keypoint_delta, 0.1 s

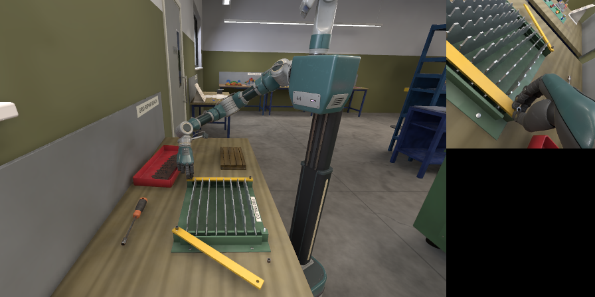R -150 494 859, -1 100 2, 20 2 -98, 0, tips 14 39 124, 23 54 125, 6 54 125, -10 40 59, -21 40 54. Base. Camera 553, 1 38 93, 100 -2 0

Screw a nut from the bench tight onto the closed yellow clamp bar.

R502499499507499504490499495t502514495i499494498m500495498r500501498l500500499 B500500500
